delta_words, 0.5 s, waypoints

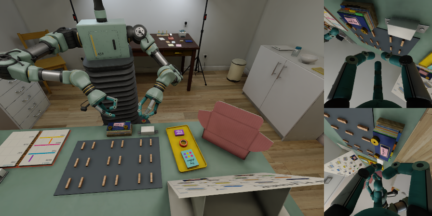R -250 521 562, 63 71 -33, 35 12 93, 10, tips 0 3 146, 16 9 110, -16 9 109. L -86 508 548, -47 60 -64, 64 74 22, 18, tips 0 17 146, 15 -9 146, -15 -9 147. Base. Camera 627, 1 64 77, 100 -1 0

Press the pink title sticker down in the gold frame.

R right 15 down 25 near 3 close 1t500497501i501500499m500500500 L right 0 tipaway 0 close 1t500500500i500501500m501501500 B500500500
